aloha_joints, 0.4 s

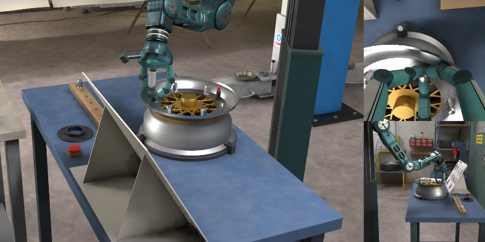R joints -53 28 84 19 -77 152, 354 427 126, 0 -1 -100, -13 -99 1, 9, tips 0 -12 150, 10 6 150, -12 7 152. Torso joints 824. Base. Camera 264 2001 813, 1 -90 -44, -100 -3 4
[-0.934, 0.483, 1.472, 0.324, -1.341, 2.661, 0.06, 0.000, -0.012, 0.150, 0.010, 0.006, 0.150, -0.012, 0.007, 0.152, 0.824, 0.000, 0.000, 0.000]

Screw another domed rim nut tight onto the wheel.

[-0.882, 0.559, 1.366, 0.580, -1.530, 2.214, 0.11, 0.000, -0.016, 0.151, 0.013, 0.008, 0.151, -0.016, 0.009, 0.152, 0.824, 0.000, 0.000, 0.000]
